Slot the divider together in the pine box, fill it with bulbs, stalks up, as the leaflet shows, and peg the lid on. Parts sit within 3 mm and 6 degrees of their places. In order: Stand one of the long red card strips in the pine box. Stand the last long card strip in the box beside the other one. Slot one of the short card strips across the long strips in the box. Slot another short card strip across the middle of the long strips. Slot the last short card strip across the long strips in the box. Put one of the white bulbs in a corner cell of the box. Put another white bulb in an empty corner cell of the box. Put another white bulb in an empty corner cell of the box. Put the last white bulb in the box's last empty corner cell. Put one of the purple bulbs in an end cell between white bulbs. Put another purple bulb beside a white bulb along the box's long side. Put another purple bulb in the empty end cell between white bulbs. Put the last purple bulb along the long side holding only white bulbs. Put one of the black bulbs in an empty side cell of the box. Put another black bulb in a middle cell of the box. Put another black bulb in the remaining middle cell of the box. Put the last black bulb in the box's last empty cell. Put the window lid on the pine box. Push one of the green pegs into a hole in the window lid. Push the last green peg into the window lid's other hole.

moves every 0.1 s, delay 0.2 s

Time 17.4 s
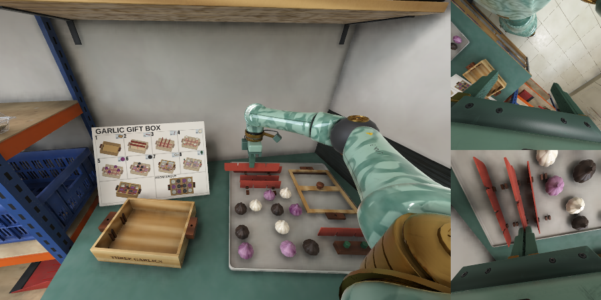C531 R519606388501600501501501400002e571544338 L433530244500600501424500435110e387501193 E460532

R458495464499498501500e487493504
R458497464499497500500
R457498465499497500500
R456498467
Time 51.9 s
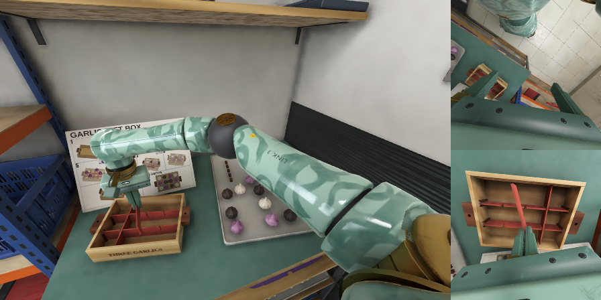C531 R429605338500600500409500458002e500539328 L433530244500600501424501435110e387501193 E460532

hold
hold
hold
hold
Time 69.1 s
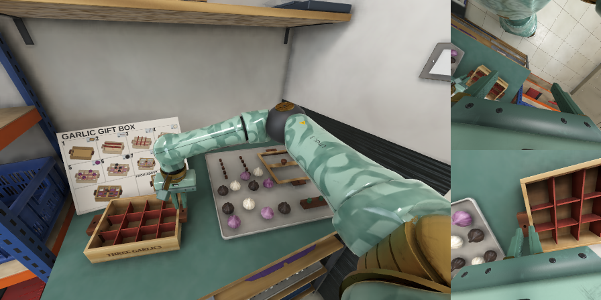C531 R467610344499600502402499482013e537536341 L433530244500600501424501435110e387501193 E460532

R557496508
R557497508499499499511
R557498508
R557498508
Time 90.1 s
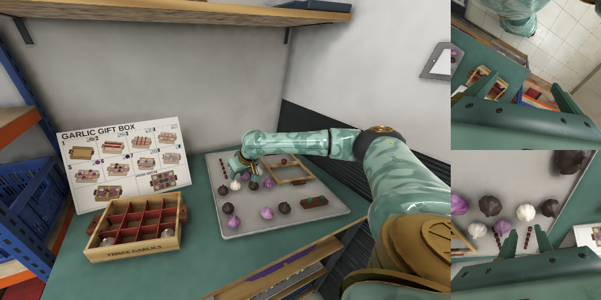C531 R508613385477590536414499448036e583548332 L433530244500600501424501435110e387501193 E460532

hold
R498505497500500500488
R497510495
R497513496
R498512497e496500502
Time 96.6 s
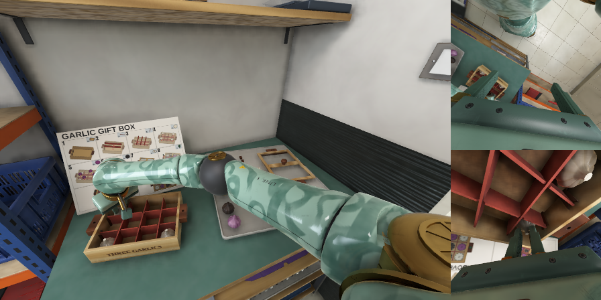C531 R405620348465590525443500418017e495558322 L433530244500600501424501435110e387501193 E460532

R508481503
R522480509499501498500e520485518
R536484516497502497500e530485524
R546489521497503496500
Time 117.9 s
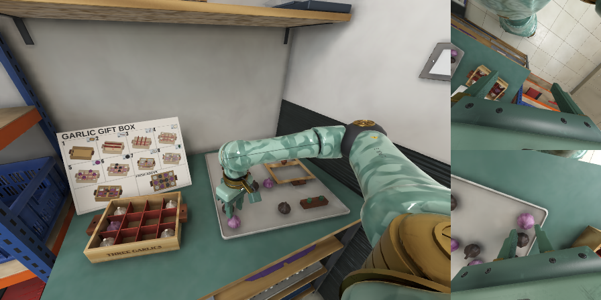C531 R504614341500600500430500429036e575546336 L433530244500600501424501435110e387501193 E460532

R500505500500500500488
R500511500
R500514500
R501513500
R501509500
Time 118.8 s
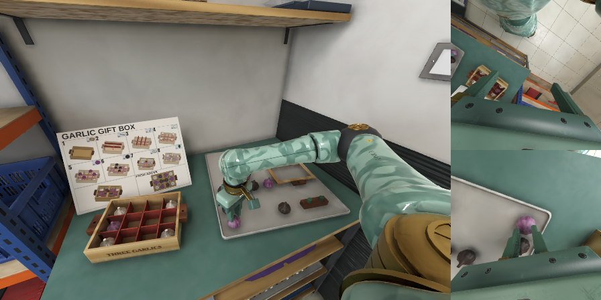C531 R504621341500600500430500429024e574549336 L433530244500600501424501435110e387501193 E460532

R500499499500500500476
hold
hold
hold
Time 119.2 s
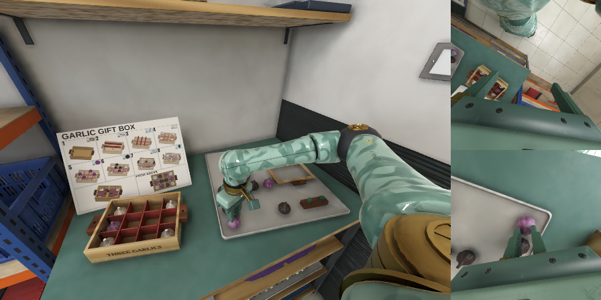C531 R504621341500600500430500429007e574549336 L433530244500600501424501435110e387501193 E460532

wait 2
R500492500
R500482500
R498469500
R493463501
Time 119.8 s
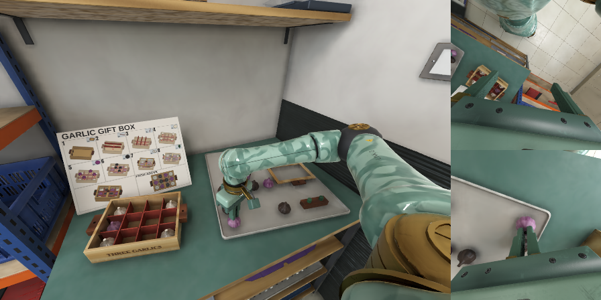C531 R504617341500600500430500429007e575547336 L433530244500600501424501435110e387501193 E460532

R478466504500498500500
R462475507500497500500
R451485509500497499500
R447491509500497500500e447492511
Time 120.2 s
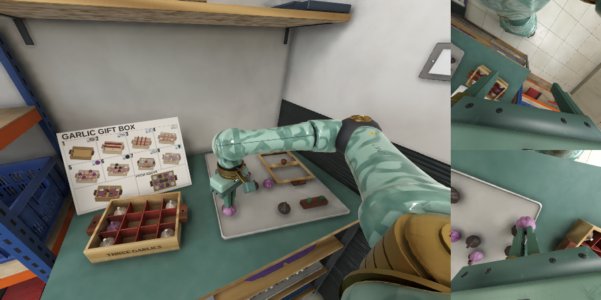C531 R495604342500600500432500427007e567543339 L433530244500600501424500435110e387501193 E460532

R446494509500496501500
R446495509501496501500
R446498510501496501500
R445500510501496501500
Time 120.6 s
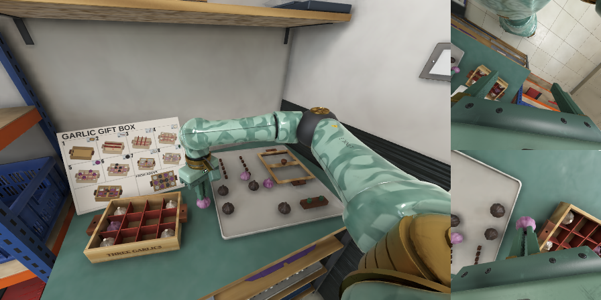C531 R473601346501600499435500424007e545540342 L433530244500600501424500435110e387501193 E460532

R446503510501496501500
R446504510501497501500
R447505510501497501500
R451505509501497501500
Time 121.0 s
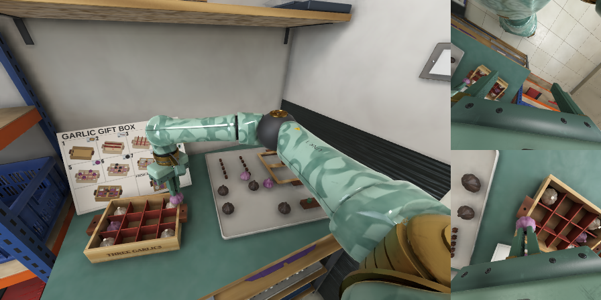C531 R450602350501600499439500420007e521542338 L433530244500600501424500435110e387501193 E460532

R462504507501497501500
R476504505
R489503503
R497504502
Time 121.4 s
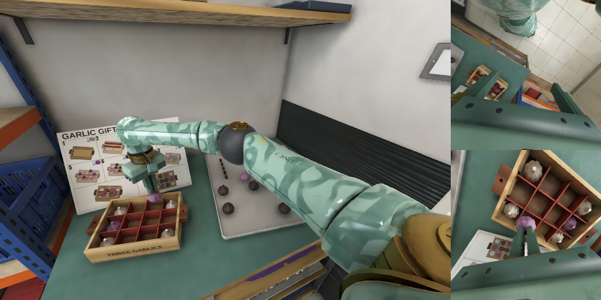C531 R434604353500600499443499418007e502545329 L433530244500600501424500435110e387501193 E460532

hold
R501502500
hold
hold
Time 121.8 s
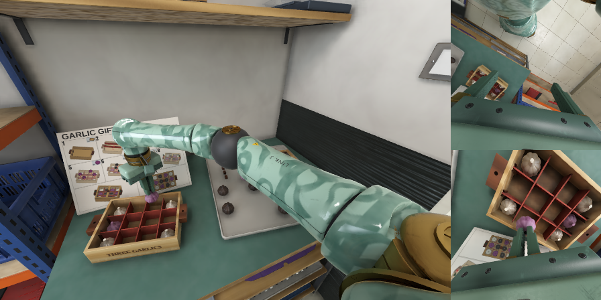C531 R433605353500600500443500418007e501546328 L433530244500600501424501435110e387501193 E460532

hold
R500506500
R500513499
R500521499
R500525499501499500500
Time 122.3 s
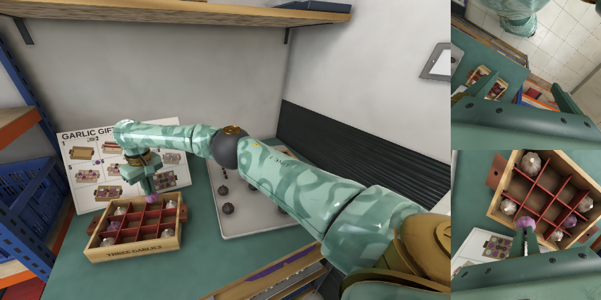C531 R433607353500600500442500418007e501548328 L433530244500600501424501435110e387501193 E460532

R500525500
R500520500
R500514499
R500509499
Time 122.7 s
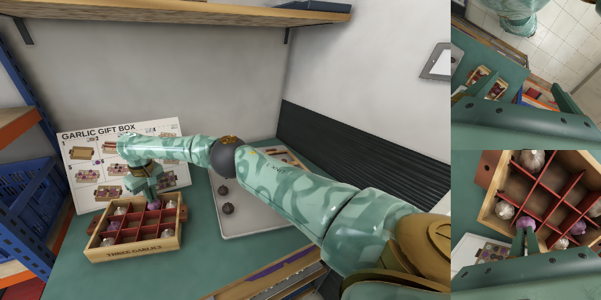C531 R433617353500600500443500418007e500553327 L433530244500600501424501435110e387501193 E460532

hold
hold
R500499500
hold
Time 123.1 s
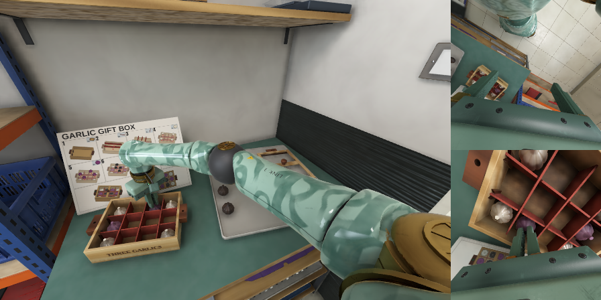C531 R433620353500600500443500418007e499555326 L433530244500600501424501435110e387501193 E460532

R500499500500500500510
hold
hold
hold
hold
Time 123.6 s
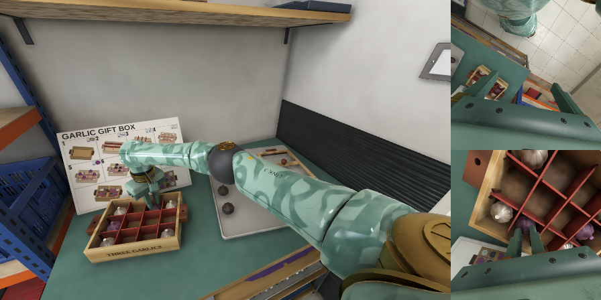C531 R433620353500600500443500418017e499555326 L433530244500600501424501435110e387501193 E460532

R501492499
R503484500
R516480505
R530483509
R544487514e547488526
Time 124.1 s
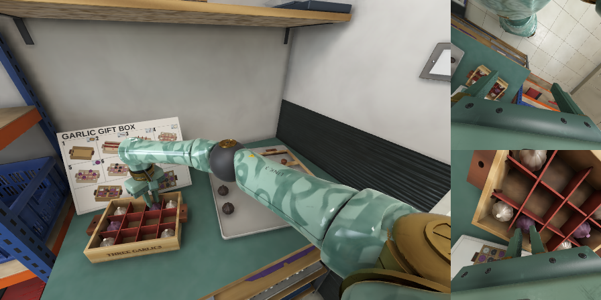C531 R433616353500600500443500418017e503552329 L433530244500600501424501435110e387501193 E460532

R551491516
R553493516
R554494516499500500510
R554495516
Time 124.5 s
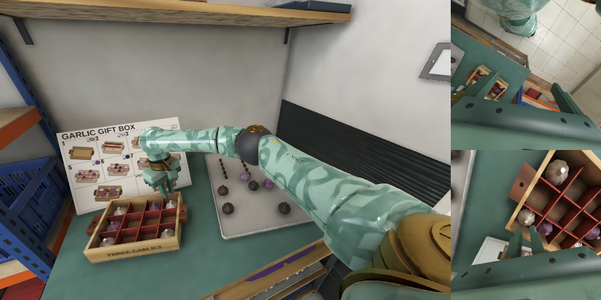C531 R451611359499600501443500418017e523548339 L433530244500600501424501435110e387501193 E460532

R555495516499499499509
R554496516
R554497517
R554499517
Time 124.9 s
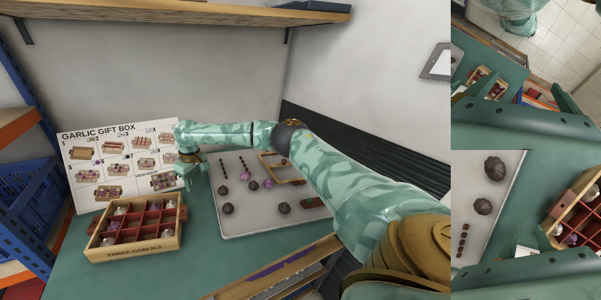C531 R473609366500600501444500417036e544547342 L433530244500600501424501435110e387501193 E460532

R554500516
R554501516
R553502516
R553503516
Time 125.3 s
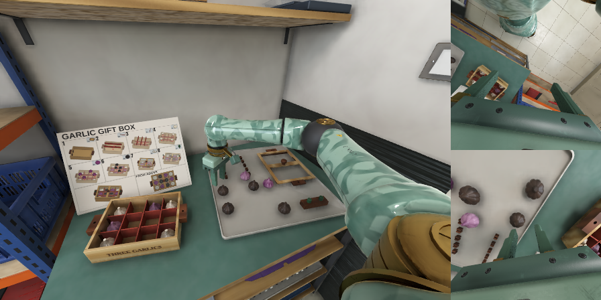C531 R495609373500600500444500417036e562547340 L433530244500600501424501435110e387501193 E460532

R553505516
R553505516500499500500
R553505516
R551505515
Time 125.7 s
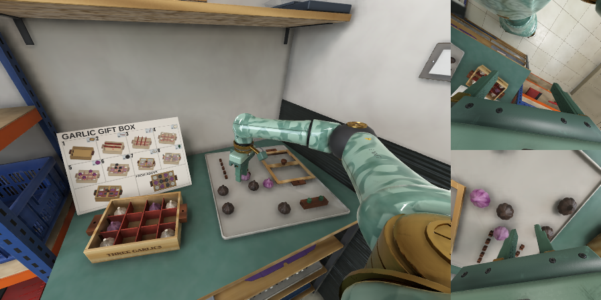C531 R518611381500600500444500417036e576548335 L433530244500600501424501435110e387501193 E460532

R548505515
R537504511
R525502507
R512501503
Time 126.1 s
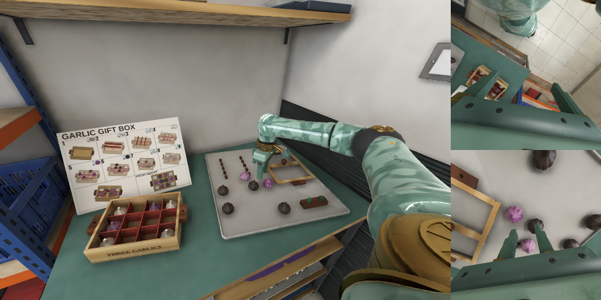C531 R538613387499600500445500417036e584548331 L433530244500600501424501435110e387501193 E460532

R504501501
hold
hold
hold
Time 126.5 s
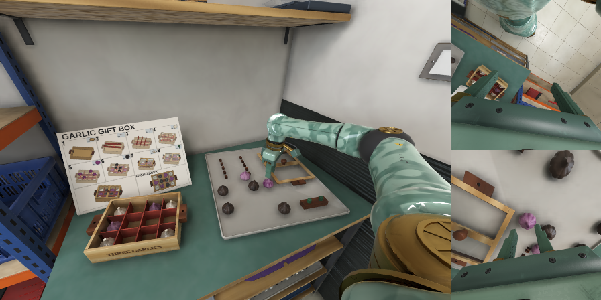C531 R543614388499600500445500417036e585548331 L433530244500600501424501435110e387501193 E460532

R499505498500500500488
R497512497
R498515497
R499513498
R500509499
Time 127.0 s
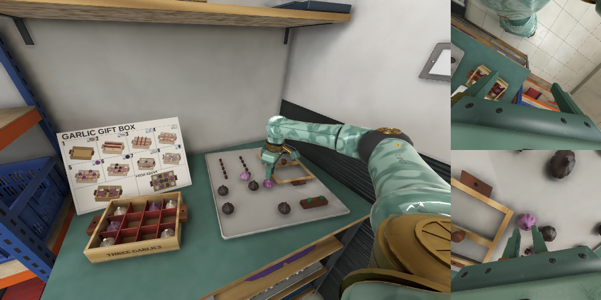C531 R542617388500600500445500417024e585549331 L433530244500600501424501435110e387501193 E460532

R500506500
R500502500
hold
R500499499500500500476
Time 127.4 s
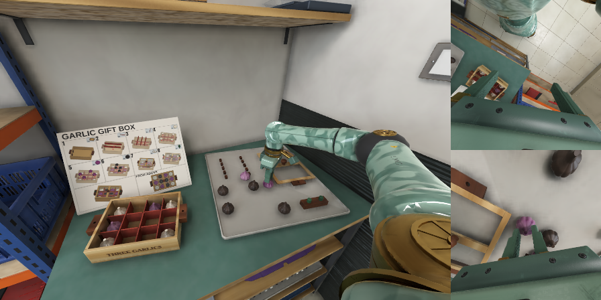C531 R542621388500600500445500417024e584550331 L433530244500600501424501435110e387501193 E460532

hold
hold
hold
hold
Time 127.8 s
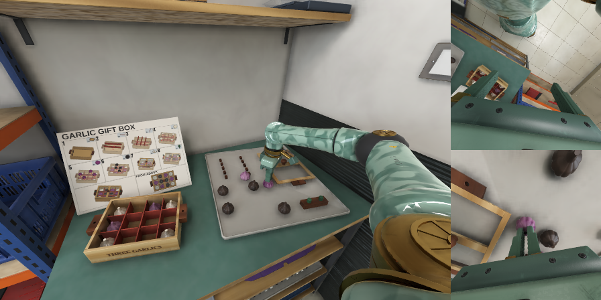C531 R542621387500600500445500417008e584550331 L433530244500600501424501435110e387501193 E460532

hold
R500492500
R500483500e502492500
R499470499
R495463497
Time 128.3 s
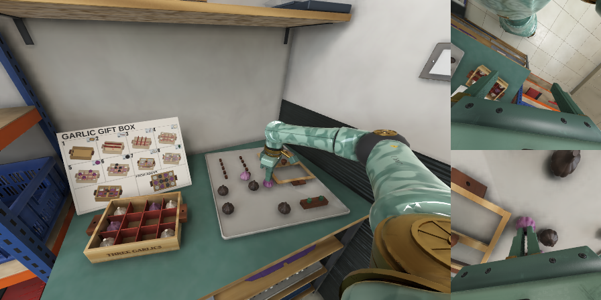C531 R541618387500600500445500417008e585548331 L433530244500600501424500435110e387501193 E460532

R483465491
R469473484
R458483479
R454489478
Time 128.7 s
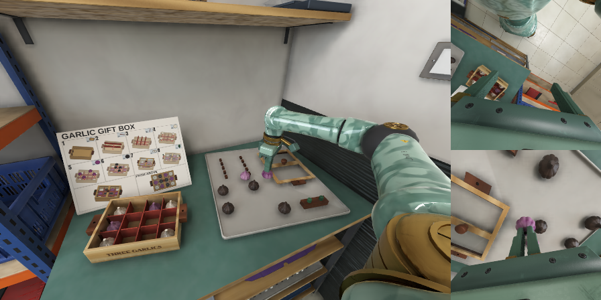C531 R535604384499600500445500417007e585545331 L433529244500600501424500435110e387501193 E460532

R452493476
R451493476500501500500
R451494476
R451495476
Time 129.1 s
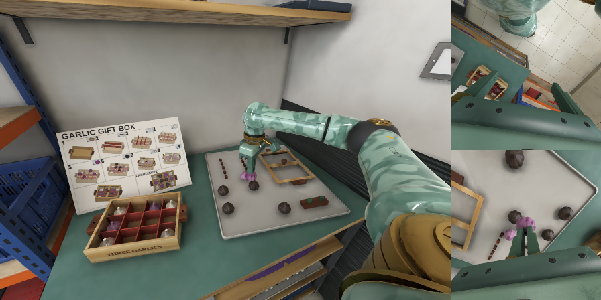C531 R515600374500600500444500417007e577544335 L433530244500600501424500435110e387501193 E460532

R452497475e470495510
R452498475e467494509
R452500476
R451501476
